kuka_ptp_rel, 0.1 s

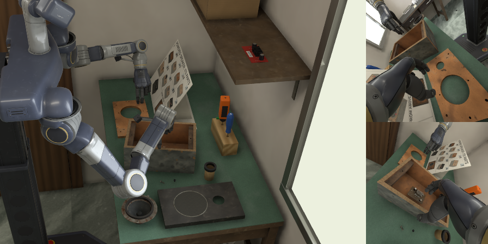R joints 15 45 -66 85 57 -70 -27, 444 72 175, 0 -1 -100, 19 98 -1, 69, tips 15 5 125, 24 89 126, 7 89 126, -10 40 66, -21 39 60. L joints 70 59 -72 49 89 -98 -115, 413 450 121, 0 0 -100, 1 100 0, 54, tips 15 -12 124, 24 -81 125, 6 -81 125, -10 -40 66, -21 -39 59. Torso joints 701. Base. Camera 156 -1340 1415, 20 76 -62, 97 -22 6

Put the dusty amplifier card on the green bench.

R: PTP_REL {A1 -4.37, A2 1.47, A3 1.29, A4 -4.59, A5 0.42, A6 2.08, A7 0.77}
R: GRIP(68.9)
L: PTP_REL {A1 0.04, A2 -0.02, A3 -0.01, A4 0.11, A5 -0.01, A6 0.00, A7 0.07}
L: GRIP(53.6)
